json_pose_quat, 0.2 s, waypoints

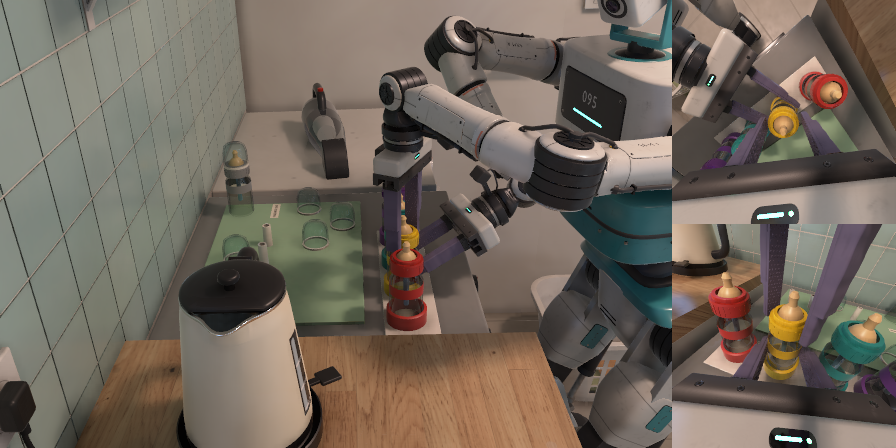R 492 48 56, 89 8 -45, 9 -100 0, 54. L 489 50 118, -1 0 -100, 63 77 0, 64. Base. Camera 738 1024 679, -12 -87 -47, -99 16 -4
{"right": {"position": [0.492, 0.048, 0.056], "rotation": [0.023, -0.851, -0.036, -0.523], "gripper": 0.054}, "left": {"position": [0.489, 0.050, 0.118], "rotation": [0.003, -0.335, -0.942, 0.000], "gripper": 0.064}, "base": [0.000, 0.000, 0.000]}

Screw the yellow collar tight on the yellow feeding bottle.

{"right": {"rotation": [0.021, -0.852, -0.036, -0.522], "gripper": 0.046}, "left": {"position": [0.489, 0.050, 0.119], "rotation": [0.003, -0.239, -0.971, 0.001]}}
